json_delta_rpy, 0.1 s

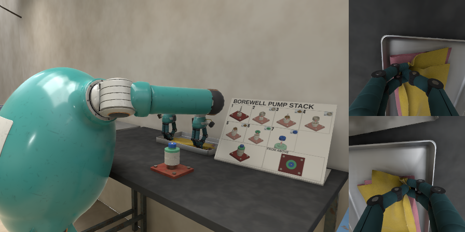R 590 -142 30, 7 1 -100, -100 0 -7, 0, tips 0 -5 141, 12 8 145, -12 5 145. L 587 63 30, 8 1 -100, 100 1 8, 0, tips 0 -1 141, 12 -4 146, -12 3 142. Base. Camera -352 -858 356, 72 68 -15, 69 -72 1

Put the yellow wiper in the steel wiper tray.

{}
